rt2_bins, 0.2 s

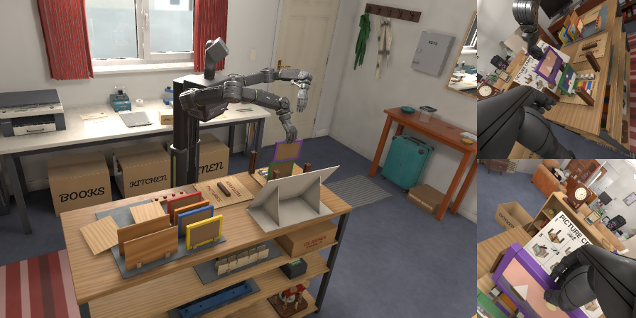R 622 -36 288, 0 1 -100, 91 -41 -1, 10, tips 13 27 104, 18 50 104, 3 48 106, -11 46 102, -23 47 92. L 508 345 341, 0 0 -100, -35 94 0, 81, tips 13 10 103, 18 -89 104, 3 -90 105, -11 -90 102, -24 -88 86. Base. Camera 1178 -1653 1079, -41 77 -48, 86 51 9

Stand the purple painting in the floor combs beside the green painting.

0 128 128 110 128 123 134 255 128 128 128 128 128 128 128 128 128 128 128 128 128 128 128 128 128 128 128 128 128 0 128 128 128 128 128 128 128 128 128 128 128 128 128 128 128 128 128 128
